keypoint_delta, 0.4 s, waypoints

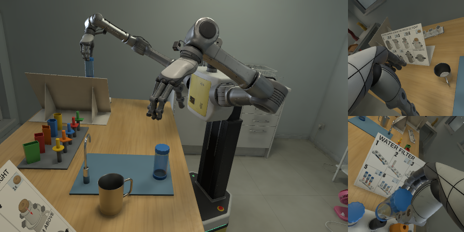R -522 283 1508, 1 100 -1, -8 -1 -100, 48, tips 13 17 134, 26 82 135, 7 81 136, -11 47 60. L 4 235 617, 0 100 0, 63 0 78, 104, tips 9 10 133, 25 -112 135, 6 -113 135, -11 -113 131. Base. Camera 601, 4 39 92, 99 -10 0

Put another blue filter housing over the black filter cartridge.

R487507515498499489501500517t502519497i499491498m500490498r500499500 L500500500501500500501500500 B500500500
